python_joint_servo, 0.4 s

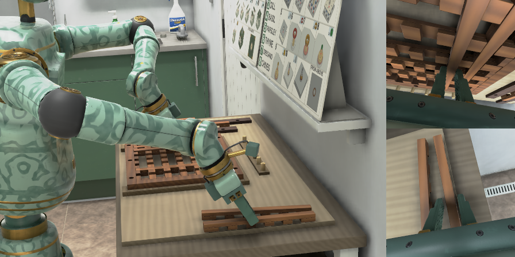R joints 97 73 -109 99 80 -52 53, 548 -433 38, 49 0 -87, -1 -100 0, 28. L joints 103 23 -115 122 79 -93 -45, 459 84 52, 50 4 -87, 1 100 5, 17. Torso joints 305. Base. Camera 300 -1679 606, 10 95 -28, 99 -12 -5
right.servo_j([1.685, 1.266, -1.896, 1.734, 1.405, -0.915, 0.918])
right.gripper.move(0.028)
left.servo_j([1.803, 0.408, -2.015, 2.129, 1.375, -1.617, -0.792])
left.gripper.move(0.017)
torso.move(0.305)
base.move(0.000, 0.000, 0.000)

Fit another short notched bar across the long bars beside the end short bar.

right.servo_j([1.685, 1.265, -1.896, 1.732, 1.406, -0.914, 0.917])
left.servo_j([1.791, 0.405, -2.020, 2.120, 1.360, -1.613, -0.793])
left.gripper.move(0.000)
